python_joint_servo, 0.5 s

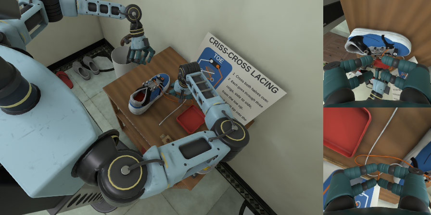R joints 78 34 -99 88 -103 69 121, 518 -134 81, 10 4 -99, -43 90 0, 0, tips 19 -6 108, 19 7 108, -19 8 109, -19 -9 109. L joints 79 37 -92 80 -63 72 41, 485 77 164, -25 -50 -83, 96 0 -29, 14, tips 19 15 109, 19 -15 109, -19 -15 109, -19 15 109. Torso joints 717. Base. Camera 87 -280 820, 38 21 -90, 63 -77 9
right.servo_j([1.359, 0.600, -1.727, 1.534, -1.805, 1.198, 2.115])
right.gripper.move(0.000)
right.move_thumb(0.019, -0.006, 0.108)
right.move_index(0.019, 0.007, 0.108)
right.move_middle(-0.019, 0.008, 0.109)
right.move_ring(-0.019, -0.009, 0.109)
left.servo_j([1.387, 0.638, -1.603, 1.401, -1.106, 1.258, 0.711])
left.gripper.move(0.014)
left.move_thumb(0.019, 0.015, 0.109)
left.move_index(0.019, -0.015, 0.109)
left.move_middle(-0.019, -0.015, 0.109)
left.move_ring(-0.019, 0.015, 0.109)
torso.move(0.717)
base.move(0.000, 0.000, 0.000)

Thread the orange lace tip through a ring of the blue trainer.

right.servo_j([1.253, 0.540, -1.835, 1.608, -1.913, 1.138, 2.307])
right.move_index(0.019, 0.006, 0.107)
right.move_middle(-0.019, 0.005, 0.107)
right.move_ring(-0.019, -0.006, 0.107)
left.servo_j([1.388, 0.639, -1.602, 1.402, -1.105, 1.259, 0.712])
left.move_index(0.019, -0.014, 0.109)
